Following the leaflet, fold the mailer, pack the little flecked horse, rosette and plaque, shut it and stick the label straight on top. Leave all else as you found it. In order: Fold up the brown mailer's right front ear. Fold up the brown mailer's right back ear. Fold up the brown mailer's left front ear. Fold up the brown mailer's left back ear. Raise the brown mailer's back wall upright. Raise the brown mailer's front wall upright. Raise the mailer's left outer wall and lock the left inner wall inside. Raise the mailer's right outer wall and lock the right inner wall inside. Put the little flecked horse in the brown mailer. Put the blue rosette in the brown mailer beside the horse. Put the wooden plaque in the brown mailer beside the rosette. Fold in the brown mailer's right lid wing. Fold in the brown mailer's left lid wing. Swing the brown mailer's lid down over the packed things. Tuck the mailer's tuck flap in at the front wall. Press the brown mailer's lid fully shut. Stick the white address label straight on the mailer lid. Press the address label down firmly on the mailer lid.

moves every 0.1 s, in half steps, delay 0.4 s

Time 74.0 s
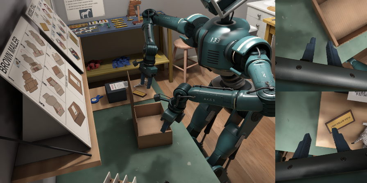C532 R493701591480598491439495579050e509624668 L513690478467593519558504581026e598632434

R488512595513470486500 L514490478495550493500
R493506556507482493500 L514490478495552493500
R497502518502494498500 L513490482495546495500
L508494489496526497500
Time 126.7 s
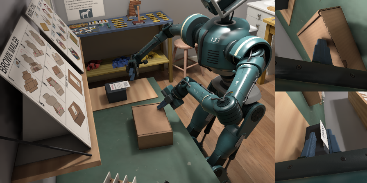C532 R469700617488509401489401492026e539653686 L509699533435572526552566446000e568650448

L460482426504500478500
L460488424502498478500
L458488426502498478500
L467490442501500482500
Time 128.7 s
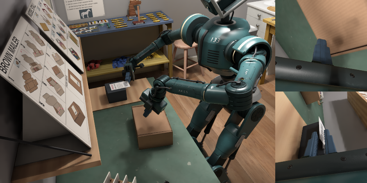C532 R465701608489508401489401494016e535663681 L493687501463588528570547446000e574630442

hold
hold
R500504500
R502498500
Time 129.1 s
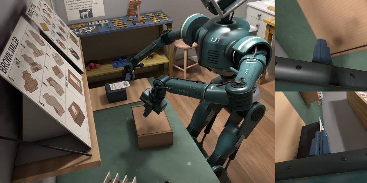C532 R465700608489507401490401494000e535663680 L493687501463588528570547446000e574630442

R504490501
R511472504
R517454505
R515430496
R514420480
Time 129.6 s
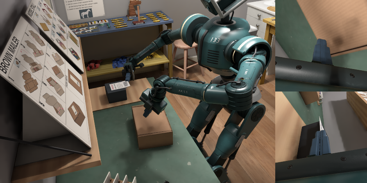C532 R465699608489507401490401494000e536662681 L493687501463588528570547447000e574631442

R526442452498502500500e492428513
R543474426498504500500e495460505
R551492415498504500500e504494503
R551498413498504502500
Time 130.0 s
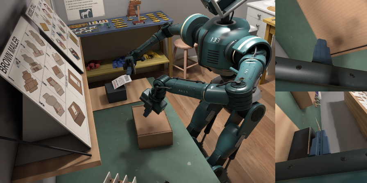C532 R468685607489508401489401493000e537647687 L493687502463588528570547446000e574630442

R549500415498504502500
R549498415496504501500
R551498413496504499500
R552500411498506500500
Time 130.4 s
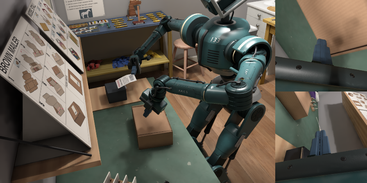C532 R478682591487507401489401495000e536643687 L493687501463588528570547446000e574630442

R549500413
R549498413500504500500
R549498413500506500500
R551500413
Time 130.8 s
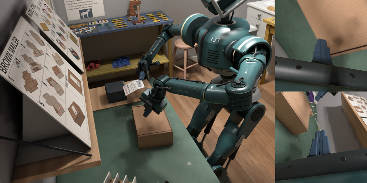C532 R489682572483504402489401498000e538654685 L493687501463588528570547446000e574630442

R547504413500504502500
R541510412500504502500
R529526412500504500500
R516542419
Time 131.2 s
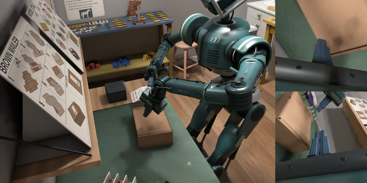C532 R501682550479504402489401498000e535671675 L493687501463588528570547446000e574630442

R510550451
R506550487502500500500
R504544503
R502536502
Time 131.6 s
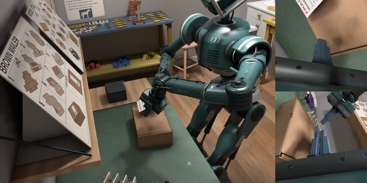C532 R508686533476503403489401499000e532683663 L493687501463588528570547446000e574630442

R502522500
hold
hold
hold
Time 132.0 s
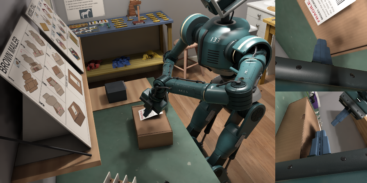C532 R509696529476504403489401498000e536691656 L493687502463588528570547446000e574630442

L490508535
L482516570
L478522583
L480526580e445508539
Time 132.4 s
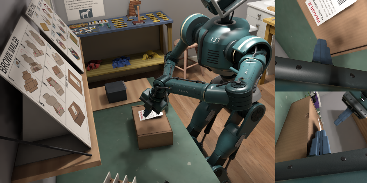C532 R509698529476504403489401498000e538692656 L493687501463588528570547446000e574630442

L484538570e453514537
L488548557e462522534
L495544532e478518521
L498530510e495514505
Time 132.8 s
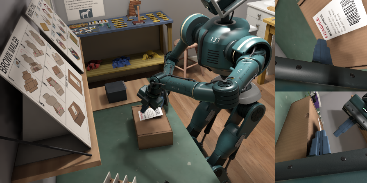C532 R509698529476504403489401498000e538692656 L489691516463589528571546446000e565632448

L500524500
R500498500500500500513 L500520500
R500494500 L500522500
R500492500
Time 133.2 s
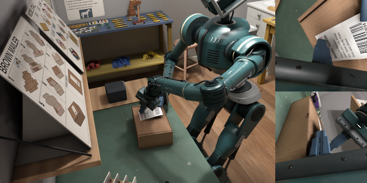C532 R509698529476504403489401498000e538692656 L487701526463588528571547447000e556636455

R510496504
R523498508
R534500514
R539498521 L502516500
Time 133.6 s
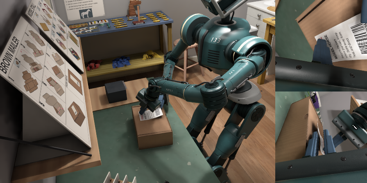C532 R509697529476504403489401498013e537692656 L487701526462588528570548447000e557637455

R526482539 L502502500
R509462556498500500540 L508488499
R498448559498500500540 L539486497
R495440554500500500540 L566492493
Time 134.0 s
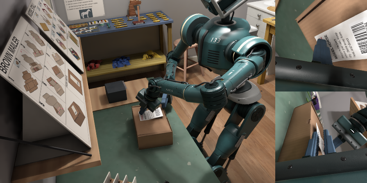C532 R516696532476505403489401498013e541692658 L487701526462588528570548447000e557637455

R492438549500500500540 L550508492
R492444545500500500540 L517518497
R496466526500500500540 L502520500
R499488506500500500540 L500518502
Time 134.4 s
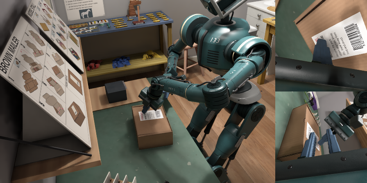C532 R517687543476504403489401499030e545685669 L493700526463588528570547447000e558636453

R498500500498500500540 L502518500
R498502500498500500539 L502516500
L502502500
L508488501
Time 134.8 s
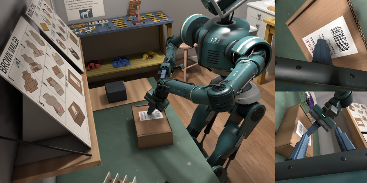C532 R517677551476505403489401498071e543673678 L497702525462588528570547447000e562637450

L537484506e512484490
L561490510
L546506506
L516518501
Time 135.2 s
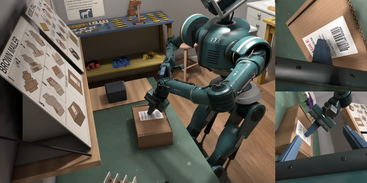C532 R516678551476504403489401499102e544673678 L497701525463588528571547447000e562637450

L500522500
L500520502
L500518500
L500514500500500498500
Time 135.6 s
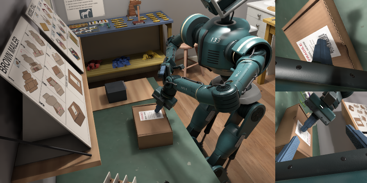C532 R516678551476504403489401499110e544673678 L507701526463588528571547447000e566637448

L500498500
L500476498
L503444484
L506426466500500500540
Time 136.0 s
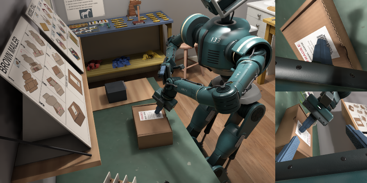C532 R517678551476504403489401499110e544673678 L506702526462588528570548447000e566637448

L507432446500500500540
L510448431500500500540
L512462419500500500540
L512472415500500500540e572486472
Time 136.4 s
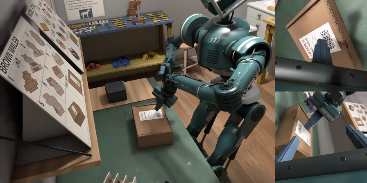C532 R516678551476504403489401499110e544674678 L507694524462588528570547447000e567634447

L510476415500500498540
L509478420500500498540
L506488450500500500540
L503498484500500500540
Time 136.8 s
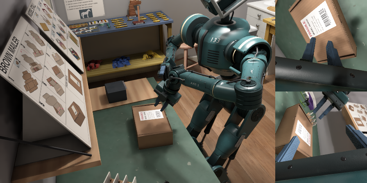C532 R516678551476504403489401499110e544673678 L510682505462588528570547447035e585627438

L500502500500500500540
L500500500500500500539
L500500500
hold
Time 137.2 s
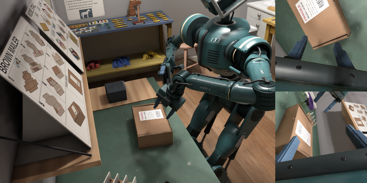C532 R516678551476504403489401499110e544673678 L511679494463588528570547447067e593627435

hold
hold
hold
hold
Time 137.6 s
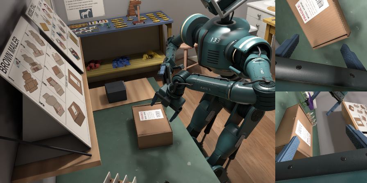C532 R516678551476504403489401499110e544673678 L511679494463588529570547447107e593627435

hold
hold
hold
hold
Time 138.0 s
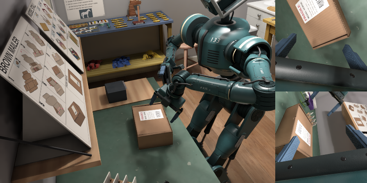C532 R516678551476504403489401499110e544673678 L511679494463588529570547447110e593627435

hold
hold
hold
hold
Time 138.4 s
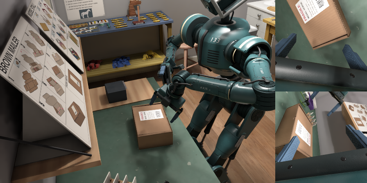C532 R516678551476504403489401499110e544673678 L511679494463588529570547447110e593627435

done
